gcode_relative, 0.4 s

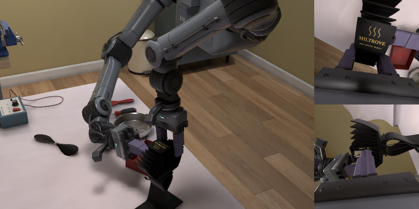R 377 253 939, -32 93 17, -11 15 -98, 0. L 318 286 955, -5 11 -99, 34 -93 -12, 49. Base. Camera 777 1084 1623, -40 -77 -50, -89 45 2

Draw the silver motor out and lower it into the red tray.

T1 G91 G1 X0.0 Y0.0 Z0.0 A0.0 B0.0 C0.0 S0.0
T2 G91 G1 X0.0 Y0.0 Z0.0 A0.0 B0.0 C0.0 S38.9
